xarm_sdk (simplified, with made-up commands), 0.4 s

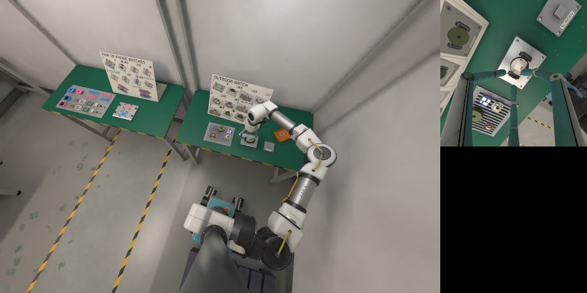R 612 -6 805, 0 0 -100, -99 -13 0, 39, tips 0 -26 200, 22 13 200, -22 13 199. Camera 128 13 1764, 33 13 -93, 35 -94 0
arm.set_servo_cartesian([611.6, -6.3, 804.6, 179.9, 0.1, -82.5])
arm.set_gripper_position(190)
arm.move_thumb(0.0, -26.4, 199.5)
arm.move_index(22.3, 12.9, 199.7)
arm.move_middle(-22.0, 13.0, 199.5)

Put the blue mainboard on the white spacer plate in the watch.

arm.set_servo_cartesian([620.6, 101.8, 805.1, 180.0, 0.0, -87.4])
arm.set_gripper_position(195)
arm.move_thumb(0.0, -26.7, 199.6)
arm.move_index(22.8, 13.4, 199.8)
arm.move_middle(-22.6, 13.4, 199.6)
